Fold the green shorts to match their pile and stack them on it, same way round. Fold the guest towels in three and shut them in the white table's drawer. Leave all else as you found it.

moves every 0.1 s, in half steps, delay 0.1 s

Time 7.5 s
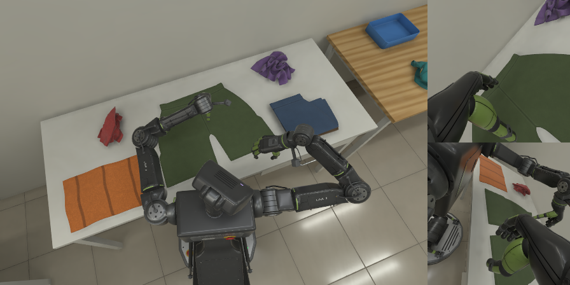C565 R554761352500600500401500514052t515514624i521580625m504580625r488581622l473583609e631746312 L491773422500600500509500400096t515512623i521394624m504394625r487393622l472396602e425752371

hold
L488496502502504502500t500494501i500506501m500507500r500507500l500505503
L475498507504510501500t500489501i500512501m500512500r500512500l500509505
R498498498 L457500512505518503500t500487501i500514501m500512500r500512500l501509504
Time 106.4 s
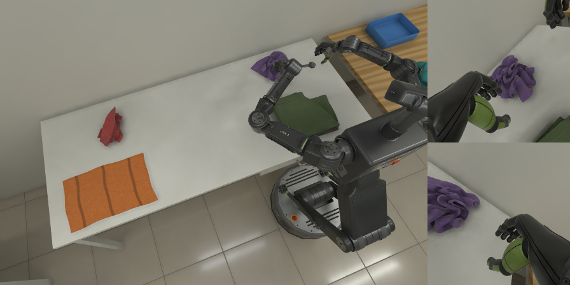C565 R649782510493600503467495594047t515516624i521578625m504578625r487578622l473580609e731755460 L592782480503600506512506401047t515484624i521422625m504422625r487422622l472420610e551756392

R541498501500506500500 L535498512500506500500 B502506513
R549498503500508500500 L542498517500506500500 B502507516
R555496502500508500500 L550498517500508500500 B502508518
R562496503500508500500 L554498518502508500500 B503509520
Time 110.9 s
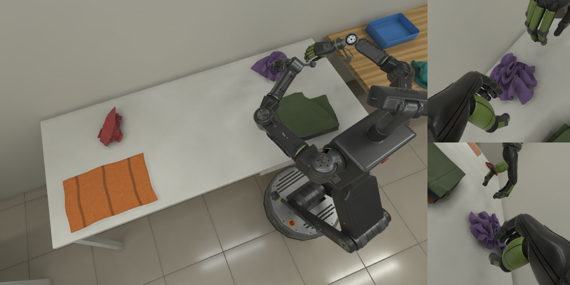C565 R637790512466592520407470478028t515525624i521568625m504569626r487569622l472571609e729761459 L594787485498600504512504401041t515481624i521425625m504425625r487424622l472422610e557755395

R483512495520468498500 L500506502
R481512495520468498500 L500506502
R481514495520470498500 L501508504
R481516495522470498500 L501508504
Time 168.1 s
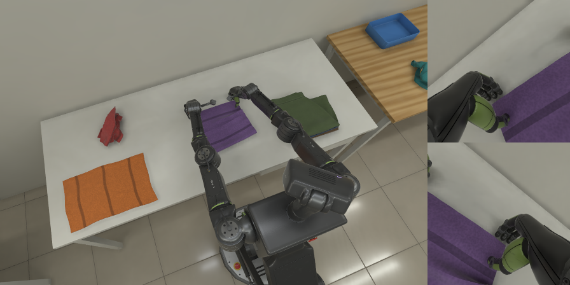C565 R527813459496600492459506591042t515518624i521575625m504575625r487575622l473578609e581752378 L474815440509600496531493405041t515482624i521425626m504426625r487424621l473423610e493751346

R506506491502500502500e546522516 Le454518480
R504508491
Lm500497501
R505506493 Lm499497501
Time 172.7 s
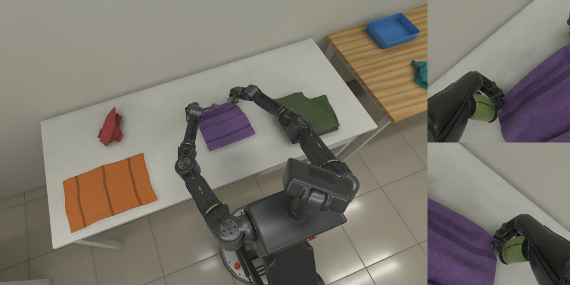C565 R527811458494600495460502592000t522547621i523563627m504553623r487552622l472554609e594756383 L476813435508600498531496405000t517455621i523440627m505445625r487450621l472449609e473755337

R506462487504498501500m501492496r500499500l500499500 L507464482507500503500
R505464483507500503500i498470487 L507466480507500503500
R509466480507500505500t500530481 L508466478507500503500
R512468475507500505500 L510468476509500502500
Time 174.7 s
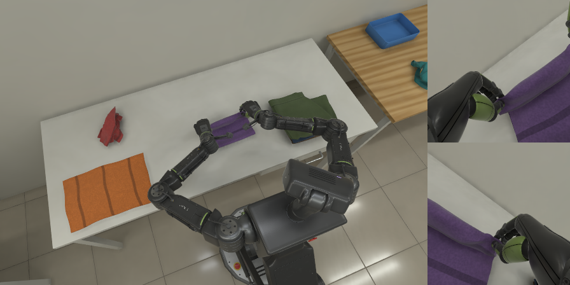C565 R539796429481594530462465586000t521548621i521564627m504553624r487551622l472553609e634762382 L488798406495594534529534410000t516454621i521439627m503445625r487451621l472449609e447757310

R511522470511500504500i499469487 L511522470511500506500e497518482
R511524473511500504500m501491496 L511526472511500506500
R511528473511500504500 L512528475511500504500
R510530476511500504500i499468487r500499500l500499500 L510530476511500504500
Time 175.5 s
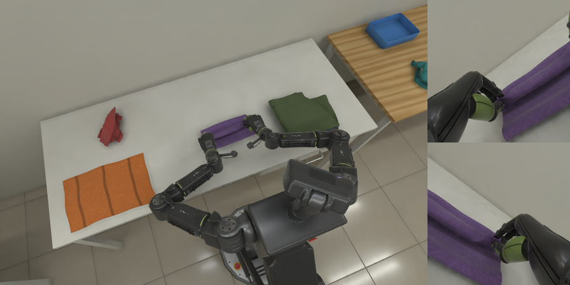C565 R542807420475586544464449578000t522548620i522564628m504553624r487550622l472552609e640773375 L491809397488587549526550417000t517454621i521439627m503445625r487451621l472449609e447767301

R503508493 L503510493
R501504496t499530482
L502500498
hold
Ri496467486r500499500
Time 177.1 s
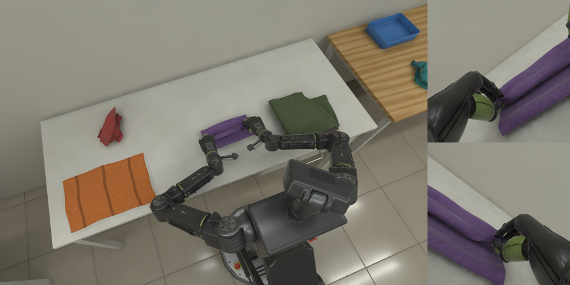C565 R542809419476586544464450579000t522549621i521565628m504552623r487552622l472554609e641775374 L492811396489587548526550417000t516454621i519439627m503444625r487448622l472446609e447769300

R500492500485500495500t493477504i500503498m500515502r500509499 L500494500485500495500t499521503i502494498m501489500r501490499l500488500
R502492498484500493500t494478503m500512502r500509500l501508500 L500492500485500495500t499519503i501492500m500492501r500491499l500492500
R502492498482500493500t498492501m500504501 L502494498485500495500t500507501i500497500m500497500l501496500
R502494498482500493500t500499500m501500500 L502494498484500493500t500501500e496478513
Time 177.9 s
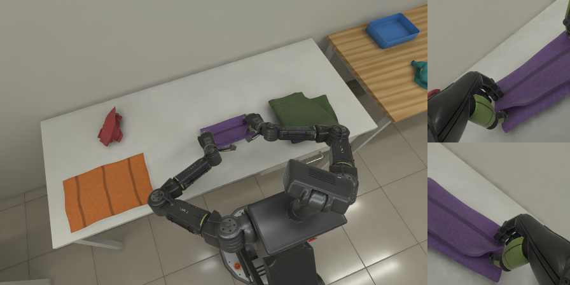C565 R543808418484596522460474588027t515526625i521568625m504567626r487568622l472570610e638768378 L492810395497596526530526408027t515474624i521433625m504432625r487432621l473430609e446762305

R502494491485500495500 L503496493484500493500
R506494487485500495500 L506496489484500493500
R510494480484500493500 L509494480485500495500
R511494473484500493500 L511494472485500495500
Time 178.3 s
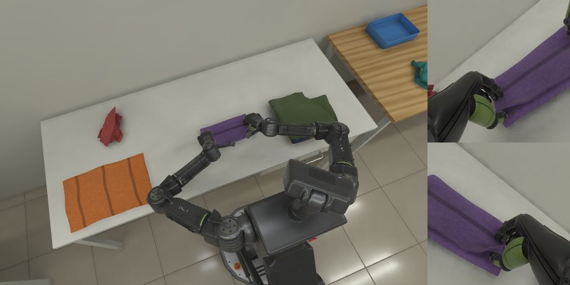C565 R544808415488599510460486590026t515526625i521568625m504567626r487568622l472570610e637765380 L493810393502599515531514406027t515474624i521433625m504432625r487432621l473430609e446760306

R513496469484500493500e501484506 L512496467485500495500
R512494467485500495500t500497500i500502500m500503500r500502500l500503500 L512496467485500495500t500502500i500497500m500498500r500498500l500498500
R513492469491500496500 L511492472489500496500
R511490472496500499500r500502500 L511488473t500502500i500498500r500498500l500498500
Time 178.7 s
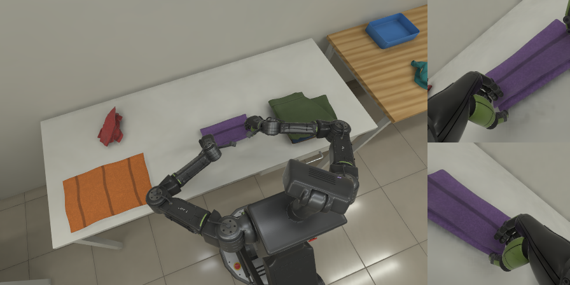C565 R546807409493600499459498591029t515525625i521569625m504569626r487569622l472571610e637763381 L495809386506600504531502405029t515475624i521431625m504431625r487431621l473429609e445758306

R511482473 L510482476
R510476476 L508476476
R509472480 L509474480e493482497
R507472482500500498500 L507474484
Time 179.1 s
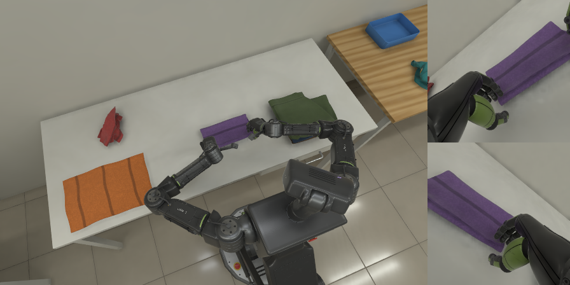C565 R548803403493600498459499591032t515523625i521570625m504570626r487571622l472572610e639762380 L497805381506600503531501405031t515476624i521430625m504430625r487430621l473428609e444757305

R507472484 L506472489
R505472485 L504472489
R506472487 L502470489
R504470487 L502470491
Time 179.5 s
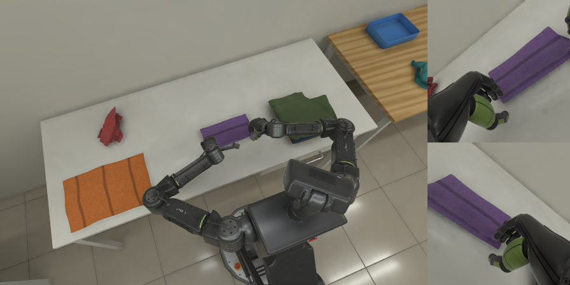C565 R550798400494600498459499591032t515523625i521570625m504570626r487571622l472572610e640759381 L498800379506600503531501405031t515476624i521430625m504430625r487430621l473428609e443753304

R504468491 L505470493
R503470493 L503470495
R503478493 L501476496
R501482496 L502482498
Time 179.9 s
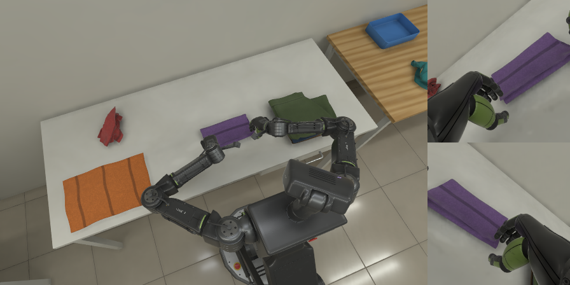C565 R550792399494600498460499591032t515523625i521570625m504570626r487571622l472572610e640757382 L499794378506600503531501405031t515476624i521430625m504430625r487430621l473428609e443751305

L502490498
hold
hold
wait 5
B497499500
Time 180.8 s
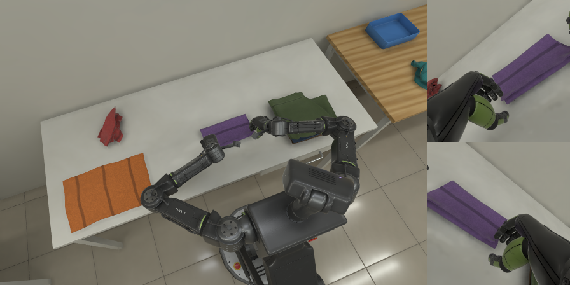C565 R550790398494600498459499591032t515523625i521570625m504570626r487571622l472572610e640756382 L499792377506600503531501405031t515476624i521430625m504430625r487430621l473428609e443750305

B486497501
R503498495 L504496497500500500500 B472495501
L506492491 B459492502
B449490502
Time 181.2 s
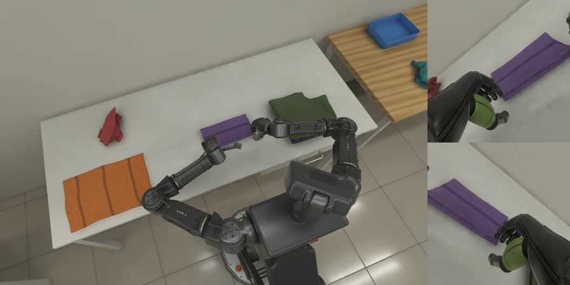C565 R552791395494600497459500591032t515523625i521570625m504570626r487571622l472572610e643756377 L501793374506600502531500405031t515476624i521430625m504430625r487430621l473428609e445750300

B442488502
B441488502
B445489502
B453491502
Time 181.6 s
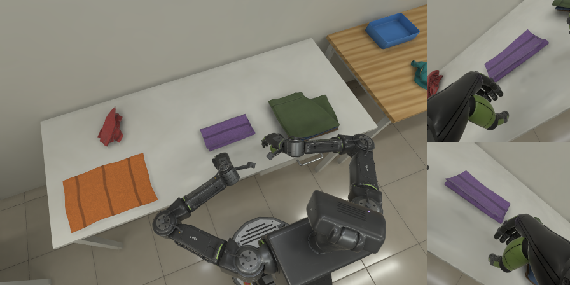C565 R565790372493600498459499591032t515523625i521570625m504570626r487571622l472572610e655756357 L514792351506600503532501405031t515476624i521430625m504430625r487430621l473428609e458750278

B463493501
B477495501
B491498500
hold
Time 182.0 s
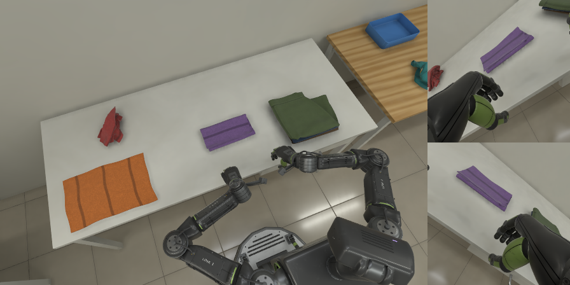C565 R574790358493600498458499591032t515523625i521570625m504570626r487571622l472572610e663756343 L523792336506600503532501405031t515476624i521430625m504430625r487430621l473428609e467750264

hold
hold
hold
hold
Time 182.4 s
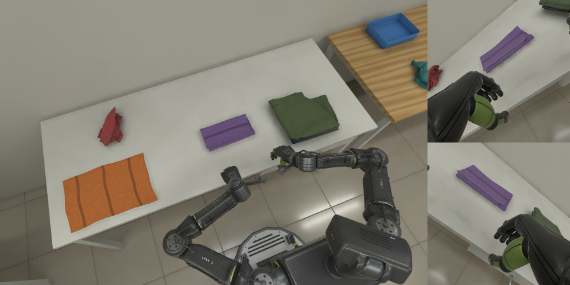C565 R573791359494600497458500591032t515523625i521570625m504570626r487571622l472572610e663756343 L522793338506600503532501405031t515476624i521430625m504430625r487430621l473428609e467750264

hold
hold
hold
hold
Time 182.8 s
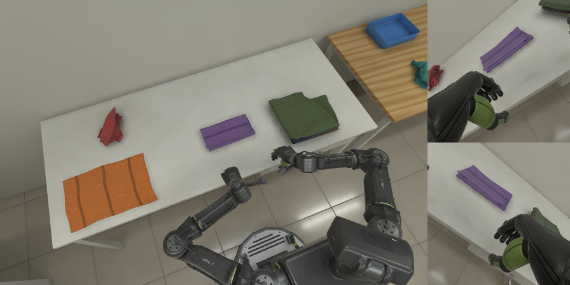C565 R574790358494600498458499591032t515523625i521570625m504570626r487571622l472572610e663756343 L522792337506600503532501405031t515476624i521430625m504430625r487430621l473428609e467750264

R518498501504500501500t500498500i500503500m500502500r500503500l500503500
R537498503508502501500
R560498505513504502500r500502500
R576500506515504503500
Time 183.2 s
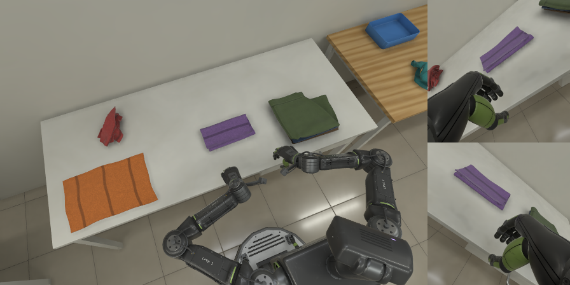C565 R577791359493600501459497591035t515522625i521572625m504572626r487573622l472575610e667756342 L522792337506600503532501405031t515476624i521430625m504430625r487430621l473428609e467750264

R587502508519504503500
R589504508521506502500
R589506506521506504500
R586508504521506504500
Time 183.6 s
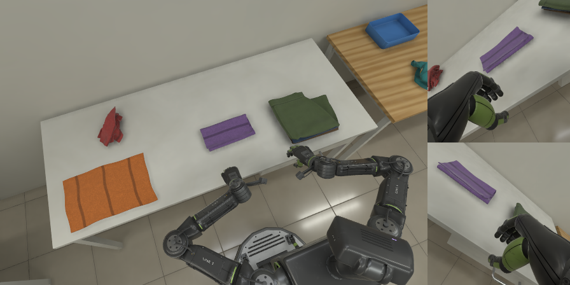C565 R595791362492599514463484591036t515522625i521572625m504572626r487573622l472575610e685755332 L522792337506600503532501405031t515476624i521430625m504430625r487430621l473428609e467750264

R582512501523504506500
R579518500526502509500
R579528496528502511500
R576538494528500511500
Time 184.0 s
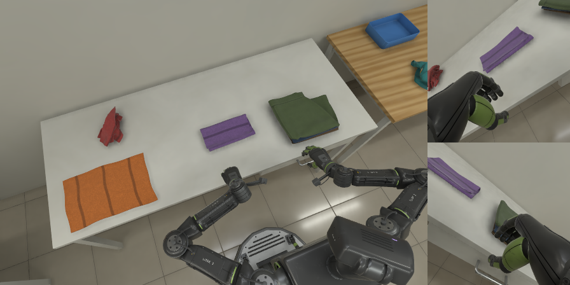C565 R612794363488594532467466588036t515522625i521573625m504572626r487573622l472575610e703750316 L522792337506600503532501405031t515476624i521430625m504430625r487430621l473428609e467750264

R572546493528500511500
R570552493528500511500
R564558492530500511500
R557562491530500511500
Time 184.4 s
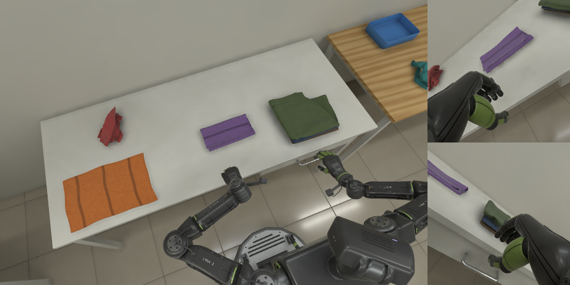C565 R628803363480584551470445578036t515522625i521573625m504572626r487573622l472575610e712742303 L522792337506600503532501405031t515476624i521430625m504430625r487430621l473428609e467750264

R547566489528500511500
R539566491524500510500
R527554493520500509500
R517538495515500505500e486536513
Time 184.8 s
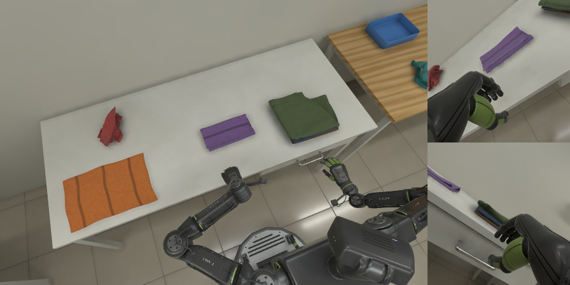C565 R639817361474570567475428565036t515522625i521573625m504572626r487573622l472575610e711748303 L522792337506600503532501405031t515476624i521430625m504430625r487430621l473428609e467750264

R507520495
hold
R500498498500502500500
hold
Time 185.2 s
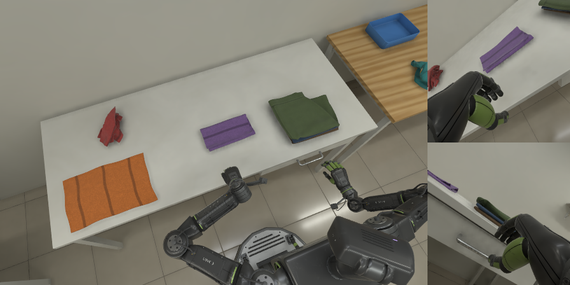C565 R641823361472564571476423560036t515522625i521573625m504572626r487573622l472575610e709753305 L522792337506600503532501405031t515476624i521430625m504430625r487430621l473428609e467750264

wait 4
R498496498
hold
hold
hold
R497504505
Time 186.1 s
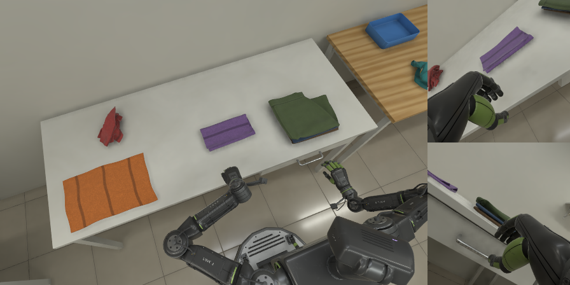C565 R641822361473564571477423560036t515522625i521573625m504572626r487573622l472575610e709753305 L522792337506600503532501405031t515476624i521430625m504430625r487430621l473428609e467750264

R492510512
R487516519
R484520525
R481526530
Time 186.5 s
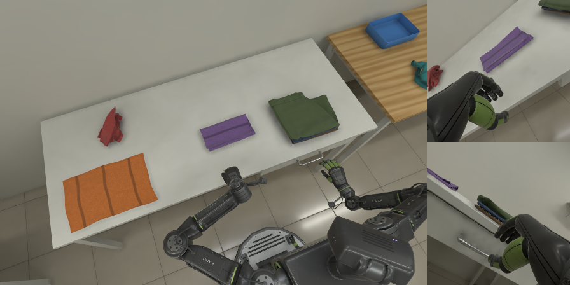C565 R639825364473564572477423560036t515522625i521573625m504572626r487573622l472575610e708756306 L522792337506600503532501405031t515476624i521430625m504430625r487430621l473428609e467750264

R481528530
R483528530
R485524527
R485518519
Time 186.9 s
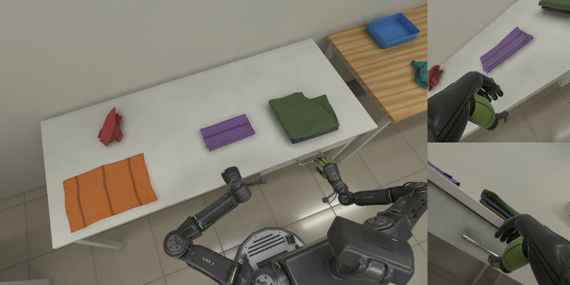C565 R635832371472564571477423560036t515522625i521573625m504572626r487573622l472575610e704763309 L522792337506600503532501405031t515476624i521430625m504430625r487430621l473428609e467750264

R490512512
R495506505
hold
hold
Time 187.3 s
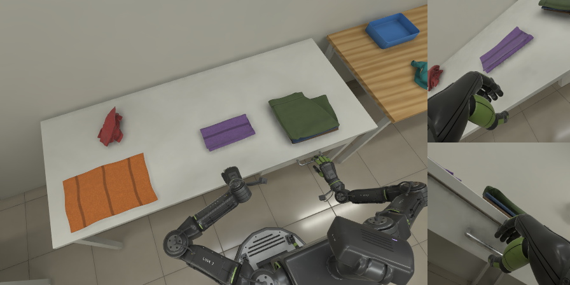C565 R634834374473564571477423560036t515522625i521573625m504572626r487573622l472575610e701766310 L522792337506600503532501405031t515476624i521430625m504430625r487430621l473428609e467750264

R500496498
Rt500502500m500499500r500497500l500497500
R500500500500498500500t501507499i500497500m500498499
R498502502t500502500
R497504505m500499500
R497504507
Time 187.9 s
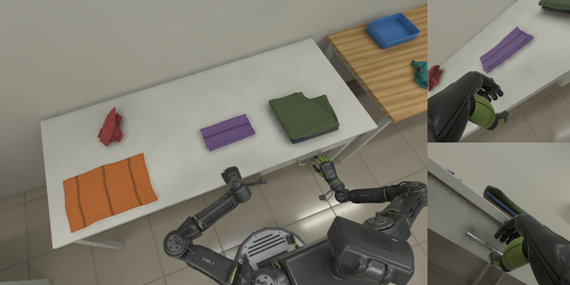C565 R633835374472564571476424560030t515525624i521570625m504570625r487570622l472572610e701766311 L522792337506600503532501405031t515476624i521430625m504430625r487430621l473428609e467750264

R497504507
R497506505
R497506505
R495506505
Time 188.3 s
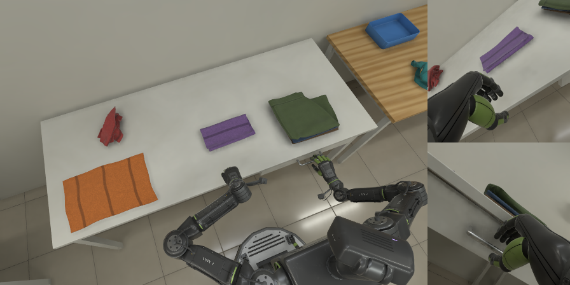C565 R633837376472564571476423560031t515524625i521570625m504570625r487570622l472572610e700768311 L522792337506600503532501405031t515476624i521430625m504430625r487430621l473428609e467750264

R495504507
R497506507
R499504504
R498502502
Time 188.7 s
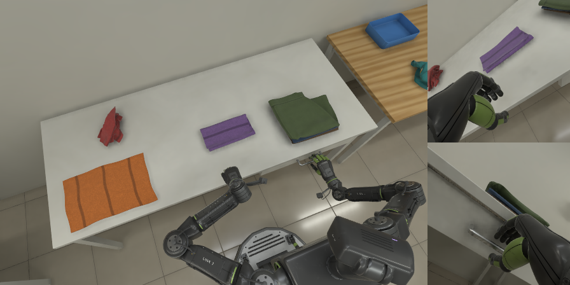C565 R632838378472564571476424560031t515524625i521570625m504570625r487570622l472572610e699769312 L522792337506600503532501405031t515476624i521430625m504430625r487430621l473428609e467750264

R498500500
hold
R500498498
hold
Rt500504500i500497500m500496500r500496500l500496500
Rt500505500i500495500m500495500r500495500l500495500
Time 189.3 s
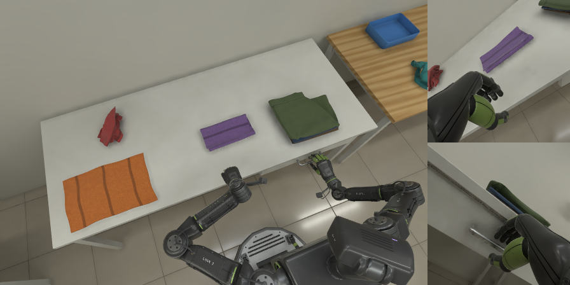C565 R632839378472564571476423560031t515524625i521570625m504570625r487570622l472572610e698770312 L522792337506600503532501405031t515476624i521430625m504430625r487430621l473428609e467750264

Rt500506500i500495500m500494500r500495500l500495500
Rt500505500i500495500m500494500r500495500l500494499
Rt500505500i500495500m500494500r500495500l500494499
Rt500505500i500495500m500494500r500495500l501494500
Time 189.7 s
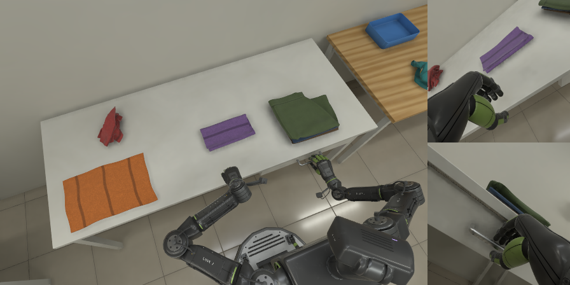C565 R632839378472564571476424560018t515530625i521564625m504563626r487564622l472566609e698770312 L522792337506600503532501405031t515476624i521430625m504430625r487430621l473428609e467750264

Rt500505500i500495500m500494500r500495500l501495500
Rt500505500i500495500m500494500r500495500l500495500
Rt500500499i500495500m500494500r500494500l500495500
Rt500500499m500499499r500499500l500495500
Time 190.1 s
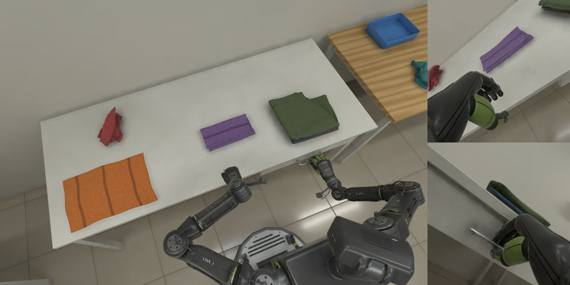C565 R632839378472564571476424560008t515535625i521558626m504557626r487558622l472558609e698770312 L522792337506600503532501405031t515476624i521430625m504430625r487430621l473428609e467750264

Rt501516494i499494497m501496497r501497499l500495500
Rt504533487i499487494m501492496r501495498
Rt506543477i498480490m501488494r501493497
Rm501488494l501497499
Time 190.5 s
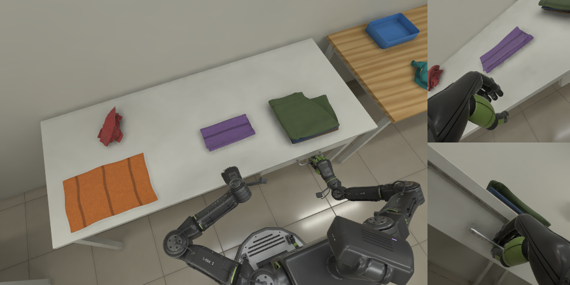C565 R632839379472565571476424560004t515537624i521555625m504555626r488557622l472553609e698770312 L522792337506600503532501405031t515476624i521430625m504430625r487430621l473428609e467750264

Ri497479490m501488493
Ri495480490
Rm499488494
Rl501496499
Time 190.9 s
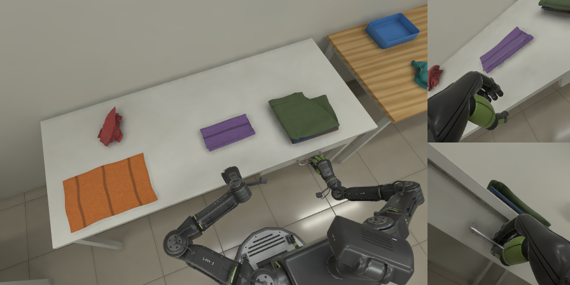C565 R632839379473565571476424560002t516538624i522555625m506554625r488556622l472553609e698770312 L522792337506600503532501405031t515476624i521430625m504430625r487430621l473428609e467750264

hold
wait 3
Rl501497499
R502494491
R504494487
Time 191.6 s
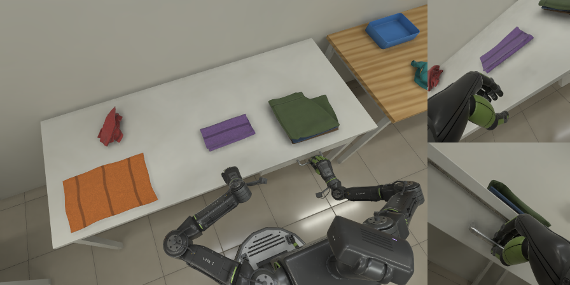C565 R632839379473565571475424560002t516538624i523554625m504554626r488556622l472553610e698770312 L522792337506600503532501405031t515476624i521430625m504430625r487430621l473428609e467750264

R505494483
R503494485
R503494485500500502500
R503494485
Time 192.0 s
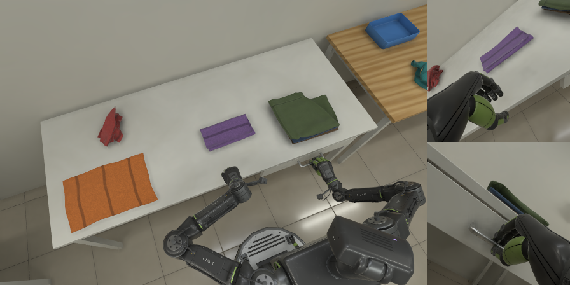C565 R633839376473565571476424560002t516538624i523554625m504554626r488556622l472553610e699770311 L522792337506600503532501405031t515476624i521430625m504430625r487430621l473428609e467750264

R503494485
R503494485
R505494485
R503492485
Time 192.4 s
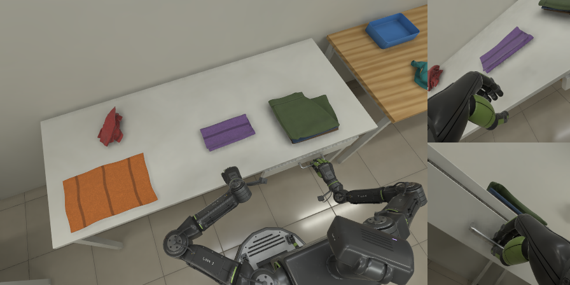C565 R634839374473564572475423559001t516538624i523554625m504554626r488556622l472553610e700769311 L522792337506600503532501405031t515476624i521430625m504430625r487430621l473428609e467750264

hold
hold
hold
R501494494
R504494489
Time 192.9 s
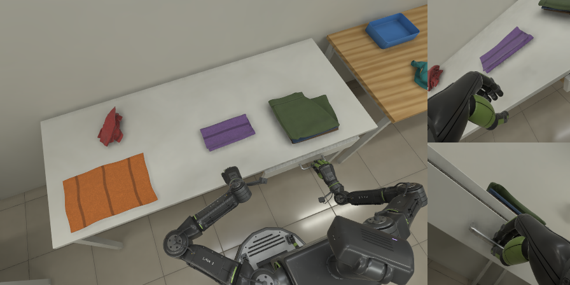C565 R634839373473564571475424560002t516538624i523554625m504554626r488556622l472553610e700769310 L522792337506600503532501405031t515476624i521430625m504430625r487430621l473428609e467750264

R507492480
R511492472
R513492463
R515492459
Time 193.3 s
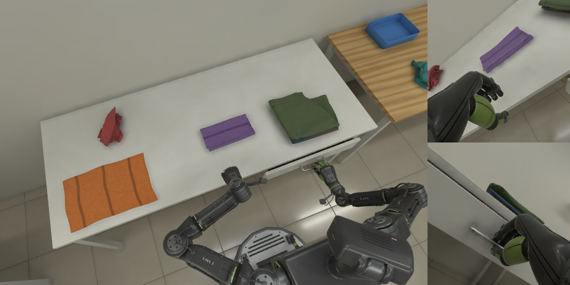C565 R635839370472564571475424560002t516538624i523554625m504554626r488556622l472553610e701768309 L522792337506600503532501405031t515476624i521430625m504430625r487430621l473428609e467750264

R517492458
R517492458
R517492458
R517492458
